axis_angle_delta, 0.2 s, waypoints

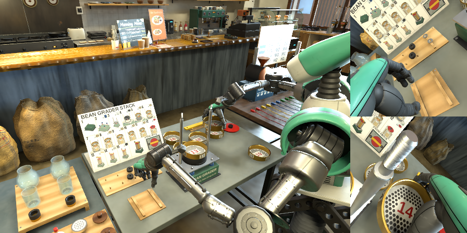R 480 -104 223, -5 1 -100, 96 -29 -5, 96, tips 15 -16 120, 21 114 118, 4 114 119, -13 112 119, -28 109 99. L 548 352 155, 0 1 -100, -91 41 0, 37, tips 15 -21 125, 24 -73 126, 6 -73 125, -10 -40 66, -21 -39 59. Base. Camera 107 890 790, 47 -76 -45, -85 -53 1

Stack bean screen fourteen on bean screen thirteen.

right position: 4.5 1.3 3.1; rotation: 0.17 -0.30 0.94 1.9; thumb: -0.1 1.7 0.4; index: -0.1 -1.5 0.5; middle: 0.0 -0.6 0.1; ring: 0.0 0.0 0.0
left position: 0.0 0.0 0.0; gripper: 3.6; thumb: 0.0 0.0 0.0; index: 0.0 0.0 0.0; middle: 0.0 0.0 0.1; ring: 0.0 0.0 0.0; little: 0.0 0.0 -0.1
base: 0.0 0.0 0.0
